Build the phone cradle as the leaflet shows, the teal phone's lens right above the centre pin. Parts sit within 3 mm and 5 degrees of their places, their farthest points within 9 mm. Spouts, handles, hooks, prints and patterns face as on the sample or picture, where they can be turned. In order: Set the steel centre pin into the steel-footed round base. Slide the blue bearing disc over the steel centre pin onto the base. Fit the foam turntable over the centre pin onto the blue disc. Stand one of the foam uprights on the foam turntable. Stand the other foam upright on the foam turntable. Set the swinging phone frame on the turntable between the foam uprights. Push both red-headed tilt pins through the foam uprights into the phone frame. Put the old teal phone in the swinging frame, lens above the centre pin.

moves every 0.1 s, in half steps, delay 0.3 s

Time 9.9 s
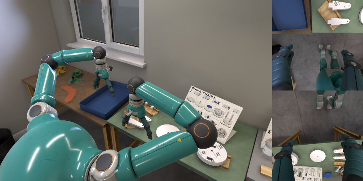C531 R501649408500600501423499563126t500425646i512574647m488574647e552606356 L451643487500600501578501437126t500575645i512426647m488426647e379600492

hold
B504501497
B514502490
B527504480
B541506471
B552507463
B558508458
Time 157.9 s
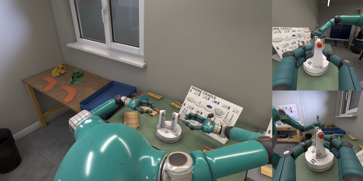C531 R572671451412499547547499588029t500476644i512522648m488523648e616632361 L522674477589501454454500411025t500522646i512479647m488480647e409695468

R498500504500498500500t500498500i500503500m500503500 L502500496500498500500t500503500i500497500m500497500
R495500512500492500500m500503500 L508500488500492500500
R491498521500486500500i500502500m500502500 L513500481500486503500i500498500
R488498526500480500500 L514500477500482503500
R488500526500480500500t500500501 L514500477501482502500
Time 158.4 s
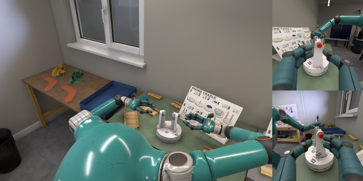C531 R572671451411499546546499589030t500476645i512523647m488523647e616632362 L523674476589501455455500411027t500523646i512478647m488479647e409695468

R491500523500484500500 L514500480500484500500
R495500515500490500500 L510498487500490500500e487488503
L505498493
R498500501500498500500
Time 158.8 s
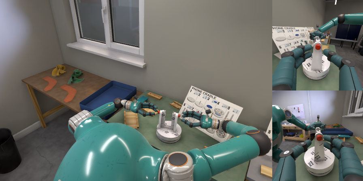C531 R569671456406499534534499594032t500475645i512524647m488524647e613634372 L526674471594502466466500406030t500524646i512477647m488477647e405695466

L500500500
hold
R496500501 L504500499
R487500503 L512500495500498500500
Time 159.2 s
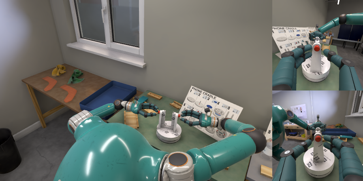C531 R569671457405499530530499595032t500475646i512524647m488524647e612635376 L527673470595502469469500405030t500524646i512477647m488477647e403693467

R483500504e498496507 L516502494
R483502504e496494511 L516502494
R485500505498500501500 L513500497
hold
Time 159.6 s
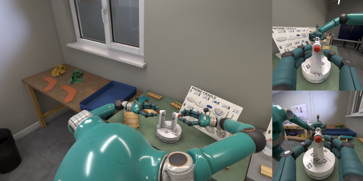C531 R567671458405499530530499595032t500475646i512524647m488524647e612635376 L529674470595502470470500405030t500524646i512477647m488477647e404693467

L502500499
hold
hold
R502502499503498500500t500506500i500494500m500494500 L501500502t500494500i500505500m500506500
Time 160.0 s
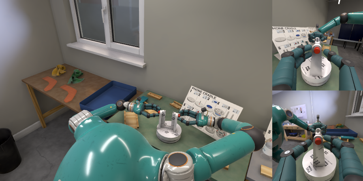C531 R564671459405499530530500595032t500475646i512524647m488524647e611634378 L531674469595502470470500405030t500524646i512477647m488477647e406693468

L503500500
R500500500t500506500i500494500m500494500 Lt500494500i500505500m500506500
Rt500506500i500494500m500494500 Lt500494500i500505500m500506500
Rt500506500i500494500m500494500 Lt500494500i500505500m500501500
Rt500506500i500494500m500494500 Lt500494500i500505500
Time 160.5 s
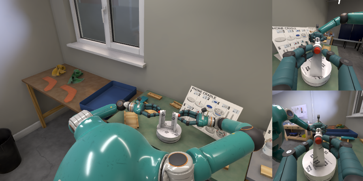C531 R565671458404498529529499596022t500480646i512519647m488519647e611635378 L531674469595502470470500405021t500520646i512481647m488481647e406693469

Rt500506499i500493499m500494499 Lt500500499i500505500
Rt500501499i500498499m500494499 Lt500496498i500503499m500505498
Rt500508497i500494498m500494498 Lt500483492i500513494m500515494
Rt500520490i500484493m500485493 L502500499t500472485i500522490m500524490
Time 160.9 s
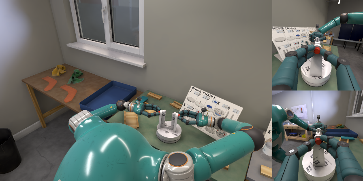C531 R565671458404498529529499596011t500486646i512514648m488513647e611635378 L531674469595502470470500405014t500515646i512484647m488482647e406693469

Rt500530482i500476488m500478488 Lt500468480i500526486m500529486
Rm500478489 Li500527486
R500500500493502501500t500529483i500477488m500478489 L502500499507502496500
R496498498456504514500i500476488 L503500497542502485500
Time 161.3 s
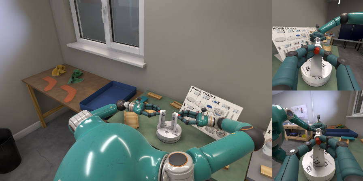C531 R564671458404498529529499596007t500488645i512512647m488511646e611635378 L531674469595502470470500405011t500512645i512485647m488482647e406693469

R490498498425504523500t500529482m500477488 L506502498574504473500i500527486
R486498502442502518500 L509504498558504479500
R483500504484500506500t500531481i500475488m500475487 L513504500518502493500
R481500506538500489500i500476488 L514506498464500513500
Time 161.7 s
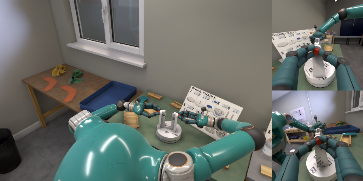C531 R564671458405498531530521593005t500489645i512511646m488510646e611634377 L531673469595501470470521407010t500512644i512485647m488483647e407695467

R481502506581498472500 L513506497421500528500
R481502506602498465500e503520495 L513508494401502535500e489462530
R481500506600498466500e502516499 L512510492401504535500
R481500506564498479500e500510503 L512514492434504525500t500473483i500510494
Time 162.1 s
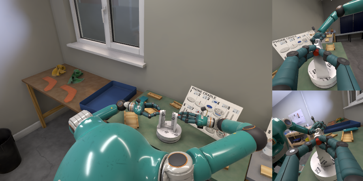C531 R564671458406499533533518593004t500489645i512511646m488510646e611632376 L532672469595500469470519406008t500511644i512489646m488482646e409698466

R482500507519498494500e498504504 L512518490479504510500
R482498507464498513500 L511520485532506491500
R482496507429496524500 L512520487568506481500
R482498507443496520500 L513518491555504484500
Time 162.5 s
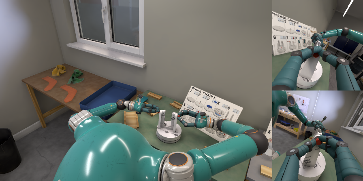C531 R563671458406499533531461587004t500489644i512511646m488509645e612636374 L532671470596500471473465411001t500509643i512503639m488478647e405690471

R481500506477498510500 L513514494
R481500506
hold
Rt500525486i500481491m500482491 Li500506497m500529489
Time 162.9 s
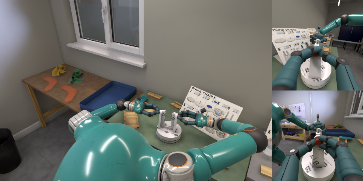C531 R563671458406499533533498594004t500489645i512510645m488510645e612634375 L532672469595500470470500405000t500508643i512503639m488479646e407694468

R491500502t500509497i500493498m500493498 L507506496t500482490i500499500m500525491
R500502500t500499500i500501500m500501500 L502502499t500499499i500487505m500512497
Rt500498500i500502500m500502500 L503500500t500511503i500479507m500503500
Rt500498500i500503500m500503500 Lt500513503i500481506m500501500
R500500500t500497499i500504500m500504500 L500500500t500514503
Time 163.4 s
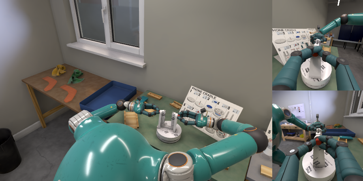C531 R563671458406499533533499594005t500488645i512510645m488510645e612634375 L532672469595501469469500405000t500508643i512502640m488479647e407694468

R502500499t500494500i500507501m500508501 Lt500508501
R504500499t500495500i500508501m500509501 L496500501t500502500
R509500498i500507501m500508501 L491502502t500498499
R512500495i500503500m500503500 L488502505t500498500
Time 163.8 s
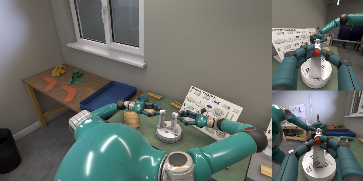C531 R563671458405499532532499595011t500484645i512513646m488512645e612634375 L531672469595501469469500405021t500520646i512483646m488481646e407694468

R513500494i500500501m500499500 L488500505
Ri500499500 L491500502
R503500500m500499500 L496500501
hold
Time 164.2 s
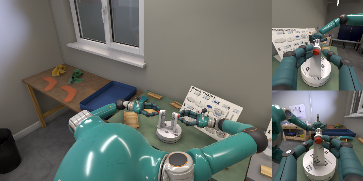C531 R565671457405499533533499595024t500480645i512521647m488521646e612634375 L530672469595501468468500405023t500521645i512481646m488480647e406694468

hold
R509500498 L481498511500500503500t500504500i500495500m500496500
R518502493 L461496528498502507500t500512500i500487500m500488500
R523500490 L459494557494504524500t500520500i500480500m500480500
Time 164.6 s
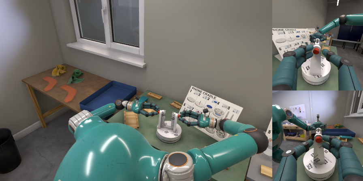C531 R566671457405499532532499595023t500480645i512520647m488520646e612634375 L529672470595501468468500405023t500521646i512481646m488480647e405694467

R525498489 L468492583488504542500t500523500i500476500m500477500
R531498487 L477492602486502557500
R534498484 L482498611485500566500
R536494480 L485502611488492571500
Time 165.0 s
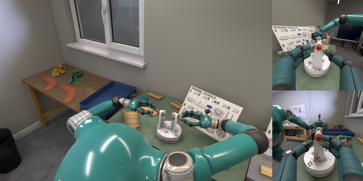C531 R569671456405499532532499595023t500480645i512520647m488520646e613635374 L523672476594508467467495406044t500532646i512470647m488470647e401689469

R536492477 L485508608492486573500
R534490476501500502500 L487514604495480571500m500499500
R533490477 L488518600496474569500
R530490480 L489522594501466568500
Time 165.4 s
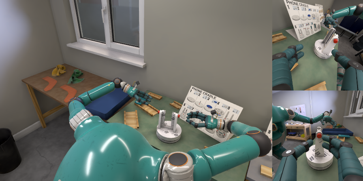C531 R576670452405499533533499595023t500480645i512520647m488520646e613635371 L518672499582546465477471407077t500548646i512453647m488454647e406664485

R527492482e500490494 L490528593505462567500
R524494485e500494494 L490534590505456564500
R519494489e502500493 L495538589507450560500
Re500498497 L497542585510448555500
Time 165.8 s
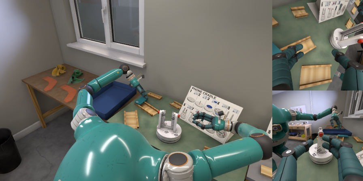C531 R583668447405498533533498594023t500480645i512520647m488520646e614634367 L513677521554580476513464408078t500548646i512453647m488453647e423649493

R503500497 L496544578511448549500
L497540564511454541500
L499534548510462531500
L502520527507480515500
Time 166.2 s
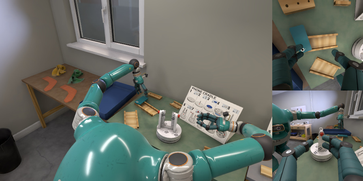C531 R587667445406498533533498594023t500480645i512520647m488520646e615633366 L510685541520598492557482420078t500548646i512453647m488453647e445642496

L502510509504494505500
hold
hold
hold
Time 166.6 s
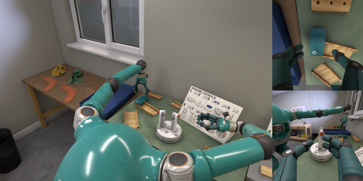C531 R587667445405498533533498595023t500480645i512520647m488520646e615633367 L508691552499600500579501438078t500548646i512453647m488453647e463639493

hold
L503500500
hold
hold
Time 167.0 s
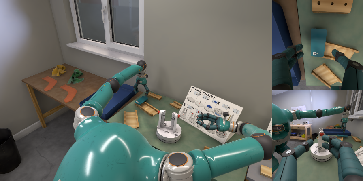C531 R587667445405498533533498595023t500480645i512520647m488520646e615633367 L508691552498600501579502438078t500548646i512453647m488453647e463639493

L500502500
hold
hold
L493518492
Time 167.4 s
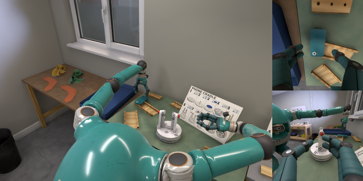C531 R587667445405498533533498595023t500480645i512520647m488520646e615633367 L508691552498600501579502438078t500548646i512453647m488453647e463639493

L488538486
L487552488
L492554491
R500500500 L498548494
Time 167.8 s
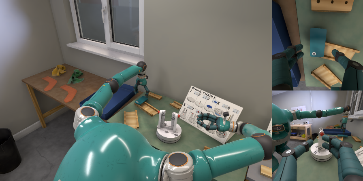C531 R587667445405498533533498595023t500480645i512520647m488520646e615633367 L507694551498600501579502438078t500548646i512453647m488453647e462640493

L500538500
L500522500
hold
hold
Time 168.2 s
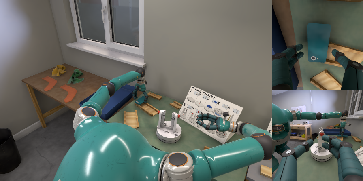C531 R587667445405498533533498595023t500480645i512520647m488520646e615633367 L506704549498600501578502438078t500548646i512453647m488453647e456647494

hold
Lt500492500i500508500m500508500
Lt500489500i500512500m500512500
Lt500489500i500512500m500512500
Lt500489500i500512500m500512500
Lt500499500i500501500m500501500
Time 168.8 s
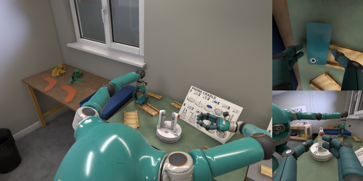C531 R587667445405498533533498595023t500480645i512520647m488520646e615633367 L506706549499600501578502438075t500547646i512454647m488454647e456648494

Lt500494498i500504499m500504499
Lt500488497i500508498m500508498
Lt500484496i500511498m500512497
Li500511498
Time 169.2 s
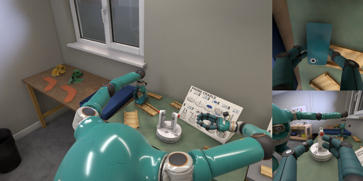C531 R587667445405498533533498595023t500480645i512520647m488520646e615633367 L506706549499600501578502438053t500536646i512466647m488466647e456648494

Lt500484497i500513498m500513498
hold
hold
hold
